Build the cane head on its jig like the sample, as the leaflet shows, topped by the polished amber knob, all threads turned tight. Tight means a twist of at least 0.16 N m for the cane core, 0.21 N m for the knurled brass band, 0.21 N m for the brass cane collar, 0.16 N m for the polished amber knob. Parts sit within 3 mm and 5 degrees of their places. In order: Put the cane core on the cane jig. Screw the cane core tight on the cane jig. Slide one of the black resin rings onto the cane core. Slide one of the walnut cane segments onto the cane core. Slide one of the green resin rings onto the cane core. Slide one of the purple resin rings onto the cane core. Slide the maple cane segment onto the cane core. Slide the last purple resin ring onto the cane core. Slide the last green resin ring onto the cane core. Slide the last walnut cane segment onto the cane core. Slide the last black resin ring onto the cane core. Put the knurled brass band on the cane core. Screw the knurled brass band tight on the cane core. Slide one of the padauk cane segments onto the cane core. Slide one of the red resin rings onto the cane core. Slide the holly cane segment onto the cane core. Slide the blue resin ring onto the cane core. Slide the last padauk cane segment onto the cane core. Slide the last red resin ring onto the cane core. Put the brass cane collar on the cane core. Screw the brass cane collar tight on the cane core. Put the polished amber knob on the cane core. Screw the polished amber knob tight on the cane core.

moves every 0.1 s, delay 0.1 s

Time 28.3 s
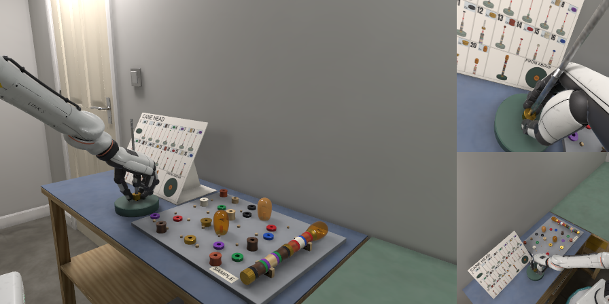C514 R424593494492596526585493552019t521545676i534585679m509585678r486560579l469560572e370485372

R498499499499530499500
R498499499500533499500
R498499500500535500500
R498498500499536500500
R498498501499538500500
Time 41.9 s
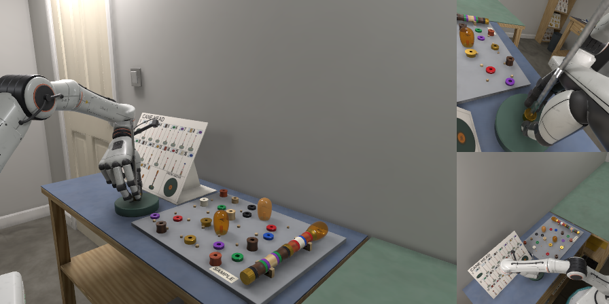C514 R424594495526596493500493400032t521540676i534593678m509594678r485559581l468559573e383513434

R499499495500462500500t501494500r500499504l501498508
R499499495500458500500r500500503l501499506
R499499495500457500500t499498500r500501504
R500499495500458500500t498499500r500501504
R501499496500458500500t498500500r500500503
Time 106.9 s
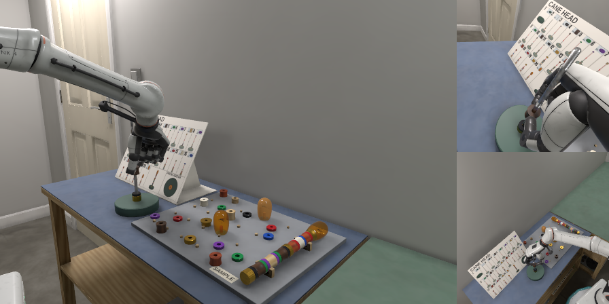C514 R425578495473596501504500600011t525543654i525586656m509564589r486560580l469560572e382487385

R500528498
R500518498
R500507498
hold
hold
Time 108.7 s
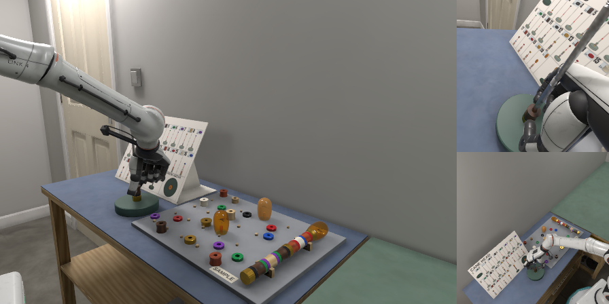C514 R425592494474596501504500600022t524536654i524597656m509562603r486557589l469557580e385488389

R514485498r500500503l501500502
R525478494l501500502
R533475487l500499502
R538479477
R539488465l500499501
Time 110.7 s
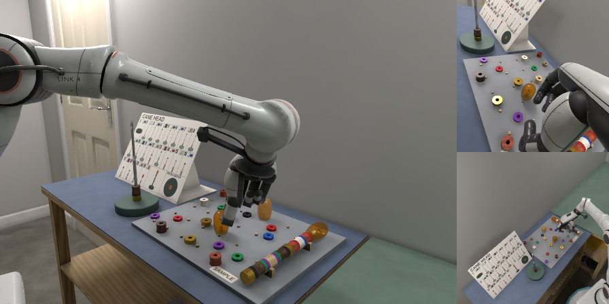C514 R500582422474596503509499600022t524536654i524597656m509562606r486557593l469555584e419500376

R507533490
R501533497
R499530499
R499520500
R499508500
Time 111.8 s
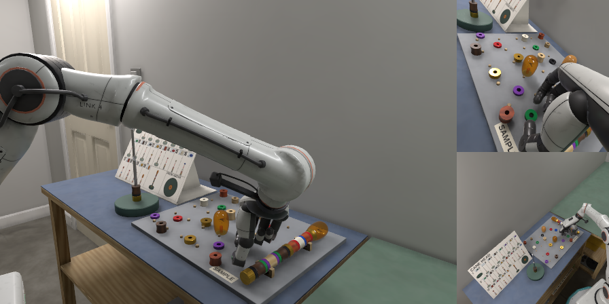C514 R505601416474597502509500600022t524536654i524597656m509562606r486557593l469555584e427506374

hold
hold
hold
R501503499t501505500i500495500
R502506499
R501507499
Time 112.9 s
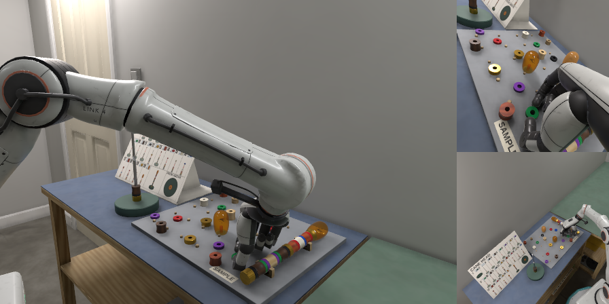C514 R505604416474596502509500600012t525542654i525589656m509562606r486557593l469555584e428507375

Rt500504500i500495500
Rt500500499i500499499m500500499
R499498500t500503499i500498498m500500497r500500498l501500498
R499494500m500499495r500500496l501501496
R499487500t500504499i500496499
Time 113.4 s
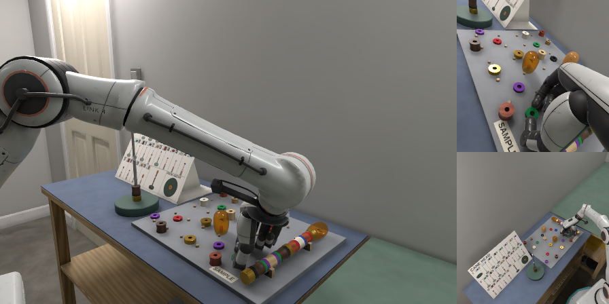C514 R505604416474597502509500600009t524543654i525586656m509562604r486557592l470556583e428507375

R496475503t501505499i501496499m500500495r500500496l501501496
R491465509t500504499m500500495r500500496l500501497
R482461520t500503499i500497499r500500496l500501497
R473462529499499500500m500501496r499501497l500501497
R467462535t500504498i500496498m500501497r499501497l500501497
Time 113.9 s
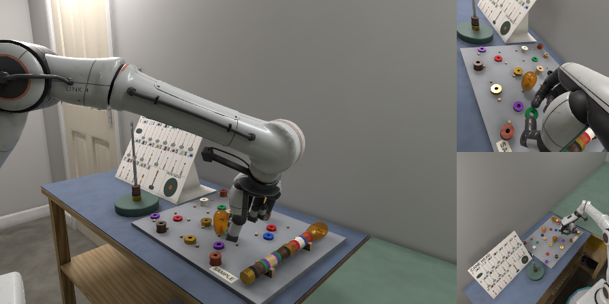C514 R500588423474597502509500600009t524544655i525586657m509561596r486557586l470557578e421501376

R465464537t501505498i501495498m500501496r499501497l500501497
R465464538501499501500m500501496r500501497l500501497
R465464538t501506498i501494498r500501497
R465464538501499501500i501494497m500501497r500502498l500501498
R464464538500499501500t500507497i501493497r500502498
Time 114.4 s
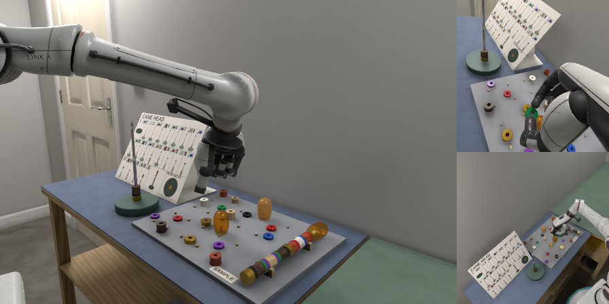C514 R481568443475597501507500600009t525544655i525586657m509563591r486559581l469559573e403492379

R465464538500499501500
R466464537501499500500
R466464537501499500500
R464464538
R466465537501499501500
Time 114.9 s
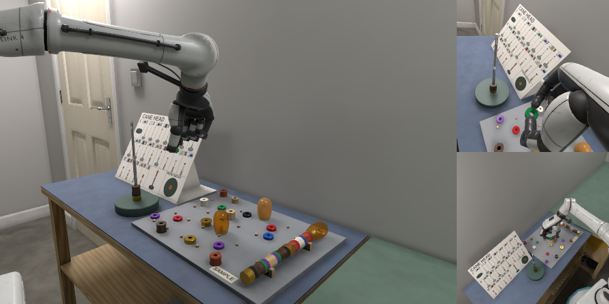C514 R461549463475597500505501600010t524544655i525586657m509564589r486560580l469560572e390488381

R466464537
R466465537r499501499
R465467537501499500500
R467478535
R470490533
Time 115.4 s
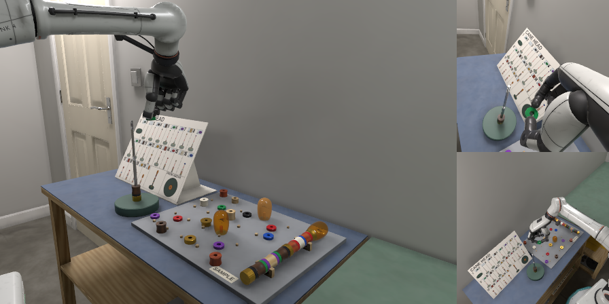C514 R441530484475597499503501600010t524544655i525586657m509564589r485561580l469560572e385487383

R476500526
R483505518
R491505509
hold
hold
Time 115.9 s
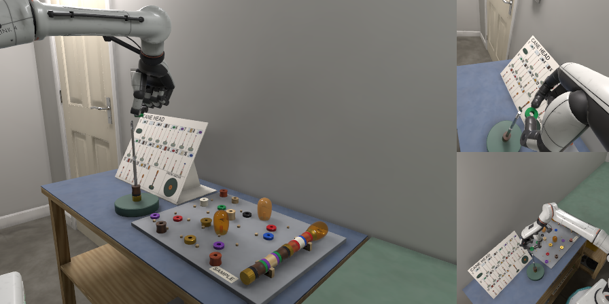C514 R431531495474597499503501600010t524544655i525586657m509564589r485561580l468560572e383487386

Rt500505498i501495498
R500500499501500500500t500504499i500497499m500500501r500500501l501499501
R496500499m500499503r500499502l501499502
R488501499501500502500m500499504r500499503l501498503
R485501499i501496498m500499504r500499503
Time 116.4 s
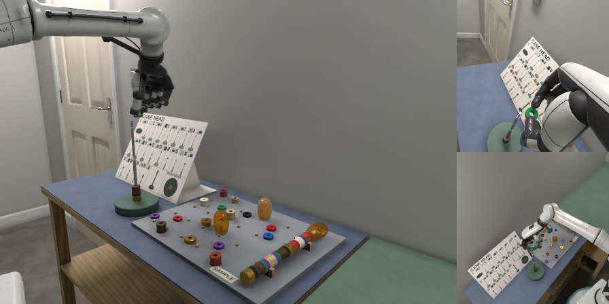C514 R429531495474596501503500600009t524544655i525586657m509563591r485560581l469559574e383487385

R488502499
R492502499
R497503499
R500504499
R500504499
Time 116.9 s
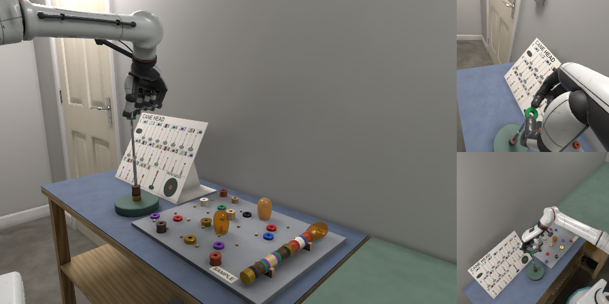C514 R425533495472596501503500600009t524544655i525586657m509562594r486559584l469558575e380486383

R500510499
R500519498
R500529498
R500540499
R500547499m500500501l501500501
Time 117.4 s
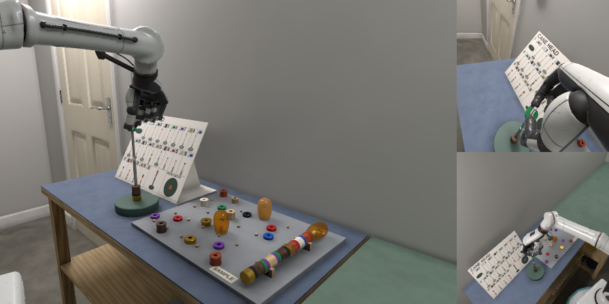C514 R425544495472596501503500600009t524544655i525586657m509562594r486559584l469558575e380486382

R499550499t501505498m500501500l501500500
R500550498i501495498m500501498r500501499l501501499
R500551498t501506498i501494498m500501496r500501497l500501498
R500548499t501507497i501494497l500501498
R500545499i501493497m500500497r500501497l500501498
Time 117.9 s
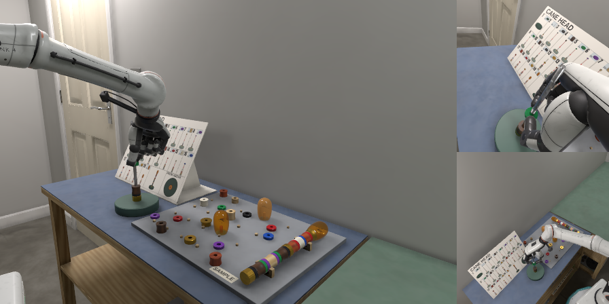C514 R425572495472596501503500600009t525544655i525585657m509564592r486560582l469558574e381487384

R499536499
R499525499t500507497
R500513499
hold
Ri501494497m500501499
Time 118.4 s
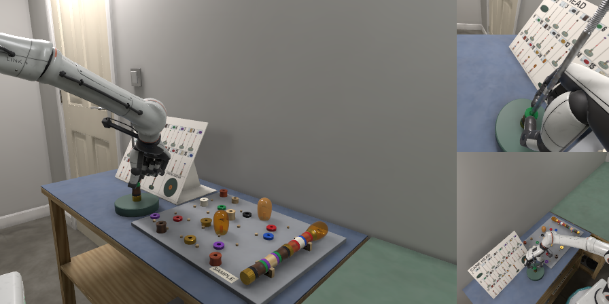C514 R425587495472596501503500600010t525544655i525585657m509563590r486561580l469559573e385488388

hold
hold
Rt500504499i500497499
Rt500500501i500499500m500499501
Rt500499500i500501500
Rt500498500i500502500
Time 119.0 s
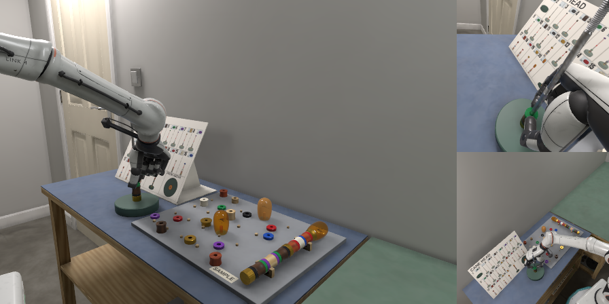C514 R425587495472596501503500600010t525543655i525585657m509564589r486561580l469559573e384488388

Rt500497500i500503500
Rt500496500i500503500
R500499499t499492500i499510500m500499506r500499502l501498503
Rt499495500m500499508r500495505l500498504
Rm500500508r500497509l501497508
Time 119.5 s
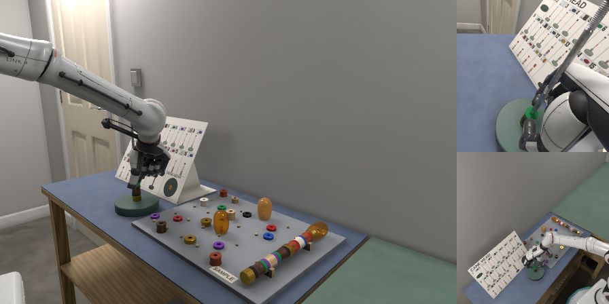C514 R425587495472596501503500600020t524537655i525593657m509563593r486560581l469558574e385488388

Rm499500508r500499505l500499505
Rm499499507r500500504
Rt500501499m500499506r500500503l501500502
Rm500500503l501500502
Rr500500503l501500502
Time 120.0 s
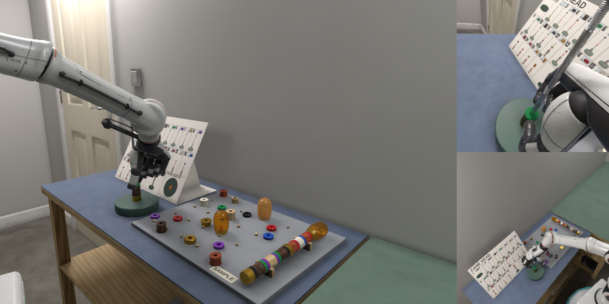C514 R425587495472596501503500600022t524536655i524597657m509561604r486557590l469556581e385488388

R507497498r500500503l500500503
R521492498
R536488495
R548486490r500500501l501499501
R550487479500503500500
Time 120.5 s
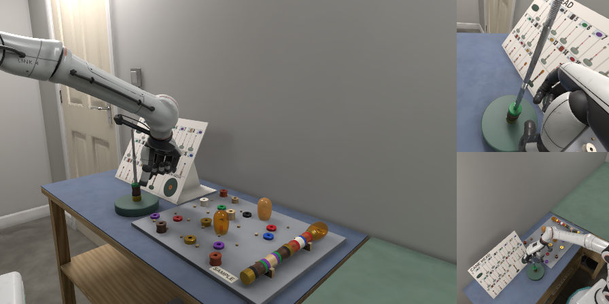C514 R437584494472596501503500600022t524536654i524597657m509562605r486557593l469556584e388489390

R546492464499507500500
R541496453499511500500
R537499448500514500500
R535499447500516499500
R535500446499518499500
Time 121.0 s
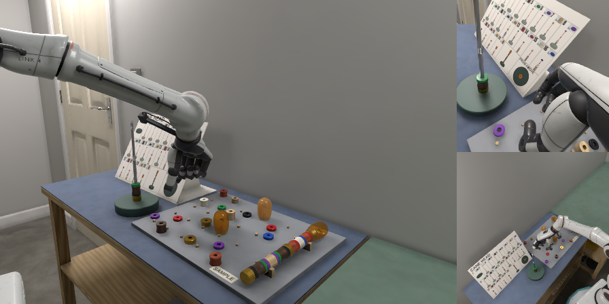C514 R461581473473596507522499598022t524536654i524597657m509562605r486557594l470555585e393489385

R536500446498519499500
R536500447498518499500
R536499447499517499500
R534500448499515499500
R531506453498512499500
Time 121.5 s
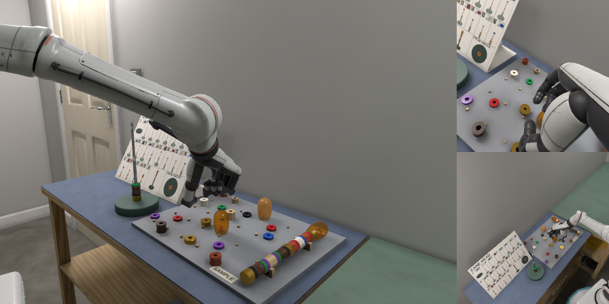C514 R483581444477596516554499584022t524536654i524597657m509562605r486557594l470555585e390487377

R525514463498509499500
R517524475498505499500
R508533486
R502537495
R500533499
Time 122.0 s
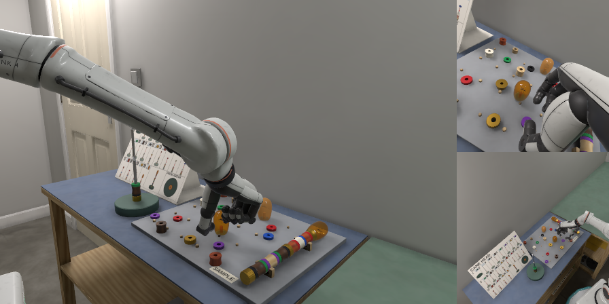C514 R494593430479596517563500578022t524536654i524597657m509562605r486557594l470555585e397489375

R499521500
R498509500
hold
R499499500
hold
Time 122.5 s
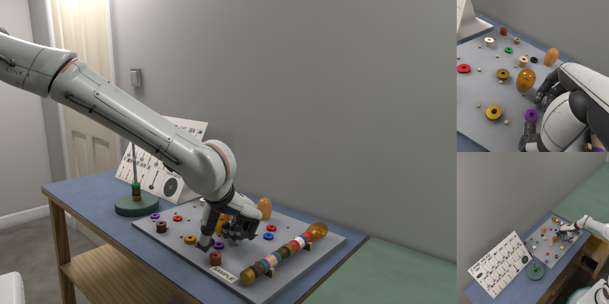C514 R494601429480597516563500578022t524536654i524597657m509562605r486557594l470555585e401490375

R500501499t501505501i500494500
R500504499
R500506499
R500506499t500502500i501494500
R500504499i501494500
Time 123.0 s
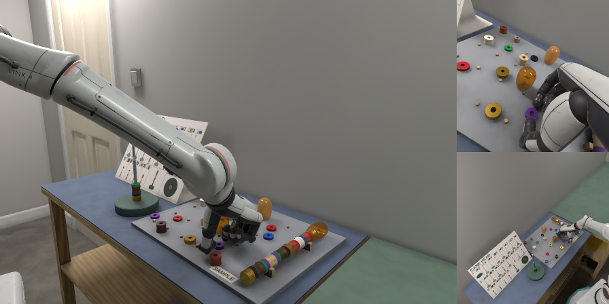C514 R494603429480597516563500578014t525541655i524592657m509562605r486557594l470555585e401491376

Rt500501499i501494499
R499500500t500503499i501494499
Rt500504500i500494500
Rt500499500i500499500
Rt500502499i500498498m500500499r500500498l500500499
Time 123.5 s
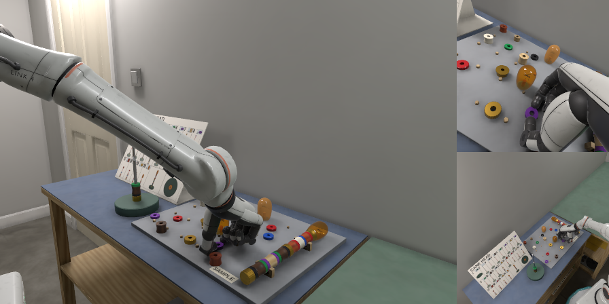C514 R494604429480597516563500578009t524543655i525585658m509562605r486557594l470555585e402491376

Rt500503498i500497497m500500496r500500496l500500496
R499497500t500505499i500495498m500500495r500500496l501500496
R499491500m500500495r500500496l501501496
R498481501i501495499m500500496r500500496l501501497
R495469504t501505498m500500496r500500496l501501496
R488461512500498500500i501496498m500500496r500501496l500501497
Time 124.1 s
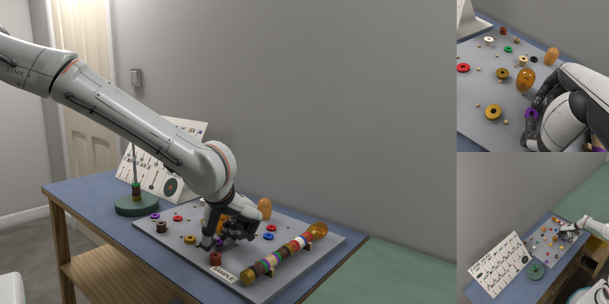C514 R494600430480597516563500578009t524543655i525585657m509562599r486557588l470556580e400490375

R479457523500495500500m500500496r500501496l500501497
R472457531500492500500t501506498i501495498m500500496r499501496l500501497
R469458535500490500500t501507497i501494497m500500496l500501497
R468460535500488501500m500501497r499501497
R468460535500487501500m500501497r500502498l500501498
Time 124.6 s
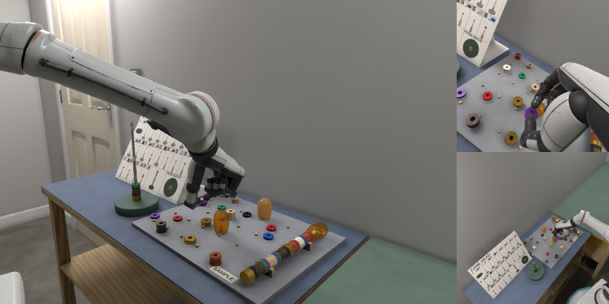C514 R482577442479597514554499584009t525543655i526585657m509562592r486558582l470558575e386486375

R468460535501486501500m500502498l500501498
R468460535501486501500r500502499
R467459536500486502500
R468460535500486502500r499502499
R468459537501486501500
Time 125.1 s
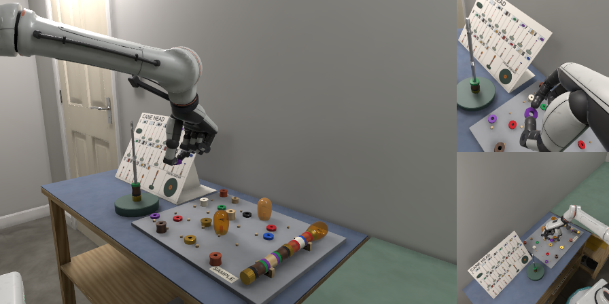C514 R463556461476597507532500595010t525543655i526585657m509564589r486560580l469559572e381486376

R468460536501487501500
R468461535501488501500
R468462535501490501500
R467468535501492502500
R470482533501495501500
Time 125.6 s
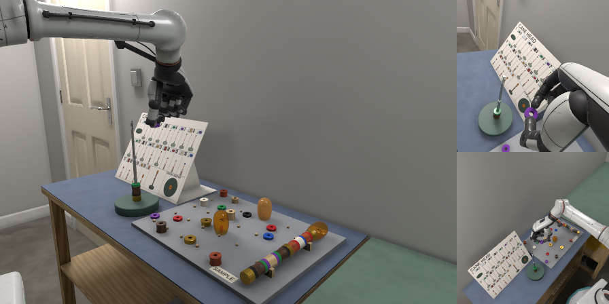C514 R445534480476597502508500600010t525543655i526585657m509564589r485561580l469559572e383486381

R474494528501498501500
R478503522
R486505514
R494502506t500507497
R499500500
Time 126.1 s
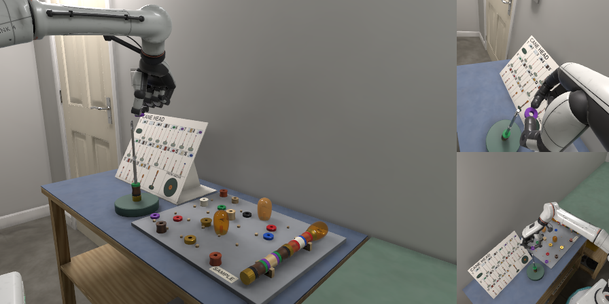C514 R431531494474597500503501600010t525543655i526585657m509564589r485561580l469559572e383487385

R501500498501500500500t500505498i500496498
Rt500504499i500497499m500499501r500500501l501500501
Rm500499503r500499502l501499503
Rm500499504r500499503
Rm500499504r500499503l501499503
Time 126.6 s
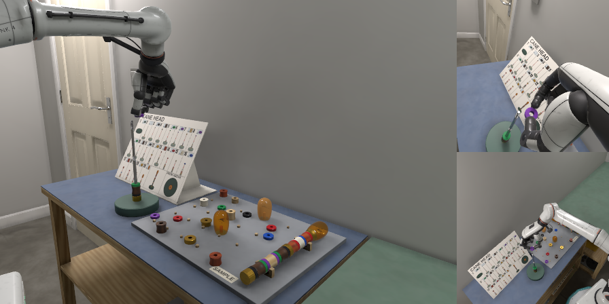C514 R431531495474597501504500600010t524543655i525585657m509563590r485561581l469559573e383487385

R500499498
hold
hold
hold
R492500499501500502500
R485501500501500504500
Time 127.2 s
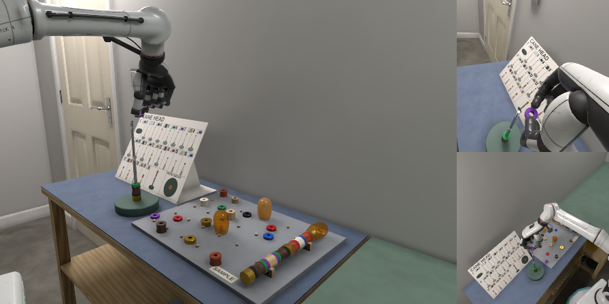C514 R431531494474597501504500600009t524543655i525585657m509562594r486560584l469558576e383487385

R485501500500500503500
R489502500
R494502499
R498503499
R500504499
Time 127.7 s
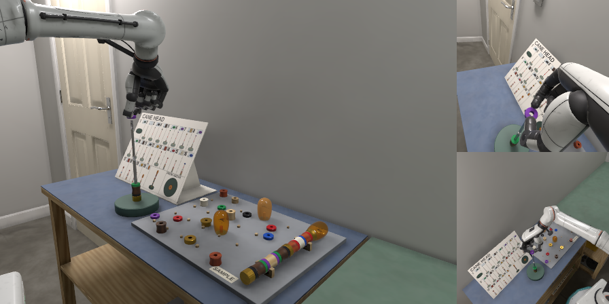C514 R425532495470596501504500600009t524543655i525585657m509562594r486560584l469558576e380486383

R500507499
R500514499
R500522499
R500534499
R500543498501500500500i501496498
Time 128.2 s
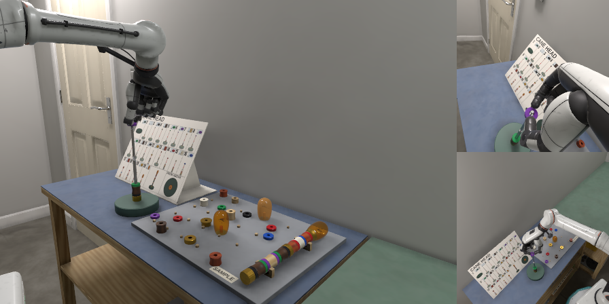C514 R425539495470595501504500600009t524543655i525585657m509562594r486560584l469558576e380486383

R500547498t501504498
R500548499t501505498i501495498m500501498r500500498l500500499
R499549499i501495497m500501497r500501497l500501498
R499548499t500506497i501494497m500501497r500501497l500501497
R500544499t500507497m500501497r500501497
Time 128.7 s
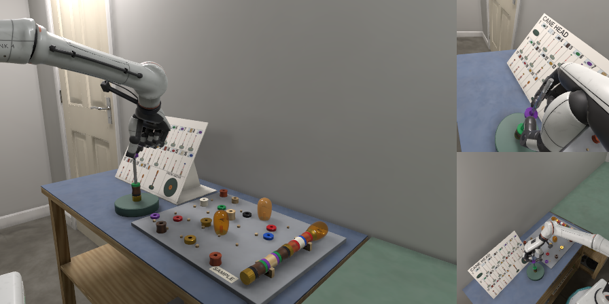C514 R425565495470595501503500600010t525543655i525585657m509563592r486560583l469558575e381487384

R500540498
R500529498
R500518499
R500507499
R499501499t501505498i501495498l501501500
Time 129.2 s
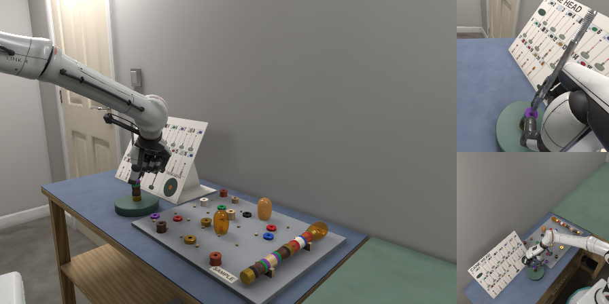C514 R425585495470595501504500600010t524543655i525585657m509564590r486561580l469559573e385488388

Rt500504498i500496498m500500501l501500500
Rt501505498
Ri501495498
Rt501506498m500500499
Rt500505498m500500499
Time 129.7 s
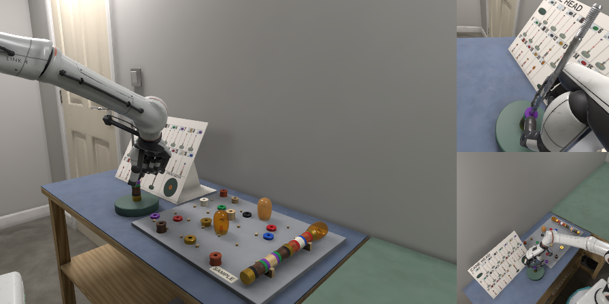C514 R425585495470595502504499600010t525543655i525585657m509564590r486561580l469559573e385488388

Rt500502499i500499499
Rt500499500i500501500m500500501
Rt500498500i499502500
Rt500497500i499502500
Rt500497500i499503500
Rt499495500i499507500m500499503r500499502l500499502
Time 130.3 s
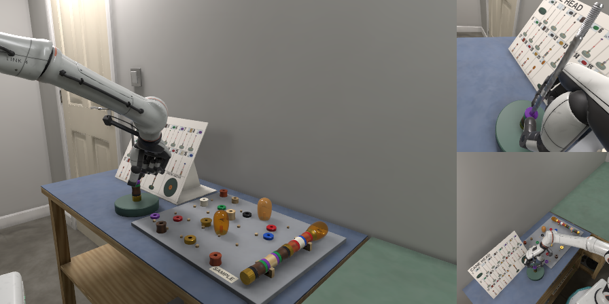C514 R425585495470595502504499600013t525541655i525587657m509564591r486561580l469559573e385488388

Rt499493501i499510500m500499507l500499504
Rt499496500m500498510r500497509l500498504
Rm500499510r500499506l501498508
Rm500499507r500499504l501500505
Rm500500504r500500503l501500504
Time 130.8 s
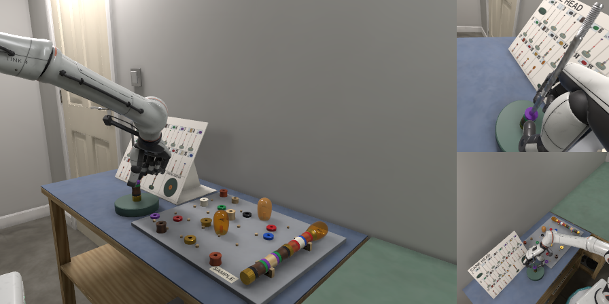C514 R425585495470595502504499600023t524535655i524597657m509562602r486558588l469556580e385488388

Rm500500502l501500502
Rr500500503l500500502
R502499498m500500501r500500503l500500502
R512497497r500500503l500499502
R525496496
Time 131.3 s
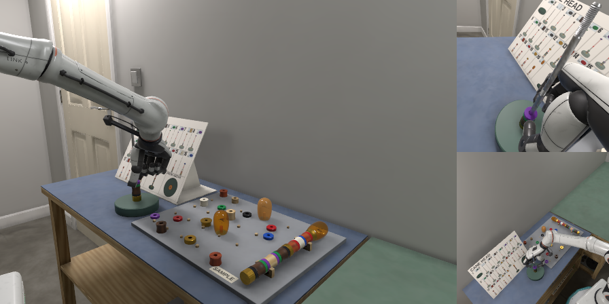C514 R426585495470595502504499600023t524535655i524597657m509562605r486558592l469556583e385488388

R539496492500499500500r500499502l501499501
R549499487500497499500
R553501483500495498500
R553504480500493496500
R552505478500492495500
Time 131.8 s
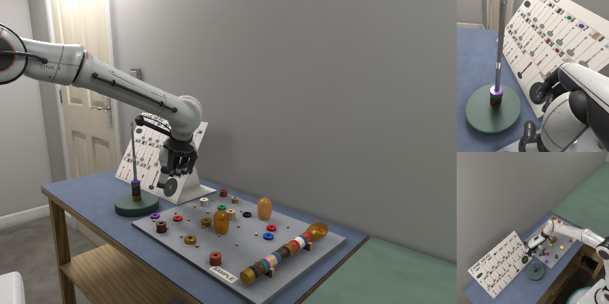C514 R451585489473596500498499600023t523535655i524597657m509562605r486557594l470555585e396492393

R552505477499491495500
R552505478499490495500
R552505478500490495500
R552505478501491495500
R551506478501492496500
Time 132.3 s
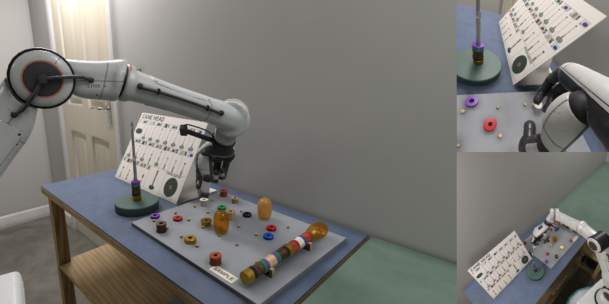C514 R481588478482598497480499598023t523535655i524597657m509562605r486557594l470555585e415502398

R546510480500494497500
R537514484500496498500
R524517490500498498500
R511517495
R502510499
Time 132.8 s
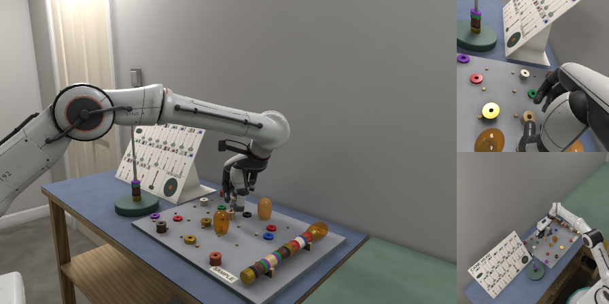C514 R501595470486599497471499596023t523535655i524597657m509562605r486557594l470555585e432517399

hold
hold
hold
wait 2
R499499500
R499499501
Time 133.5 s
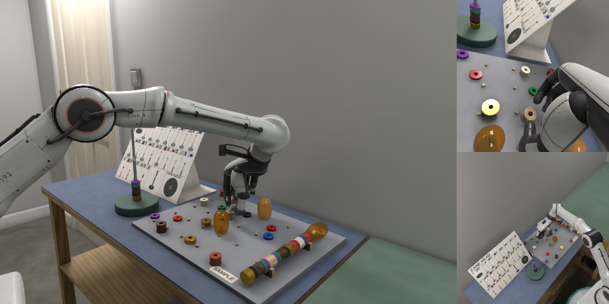C514 R502597470487599496471500596023t523535655i524597657m509562605r486557594l470555585e432517399

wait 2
R499499499
hold
R499502499t501506500i501495500
R499507498
R499510498i501495500
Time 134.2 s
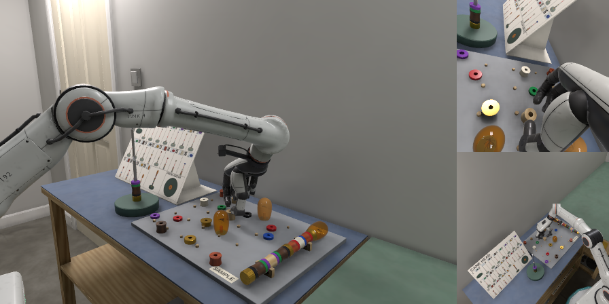C514 R502598470487599496471500596019t524538655i524595657m509562605r486557594l470555585e432517399

R500510499i500495500
R500507500t500501500i500495500
Rt500501500i500495500
Rt500503500i501494500
Rt500499500i500499499
